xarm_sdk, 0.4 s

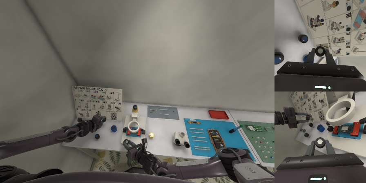R 318 92 112, 54 69 -49, 45 -72 -53, 35. L 466 304 117, 66 -18 -73, 64 -38 67, 35. Base. Head 5 48. Camera 132 9 837, 67 6 -74, 9 -100 0
right.set_servo_cartesian([317.9, 92.4, 112.3, -133.0, -44.0, -5.0])
right.set_gripper_position(269)
left.set_servo_cartesian([465.8, 304.3, 116.9, 137.4, -7.7, 66.4])
left.set_gripper_position(268)
base.move(0.0, 0.0, 0.0)
head.move(5.0, 47.6)

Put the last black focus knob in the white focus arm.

right.set_servo_cartesian([365.2, 7.4, 152.4, -114.2, -25.1, -32.4])
right.set_gripper_position(4)
left.set_servo_cartesian([491.4, 191.2, 134.1, 110.5, 7.1, 49.4])
left.set_gripper_position(2)
base.move(0.1, 0.0, 0.0)
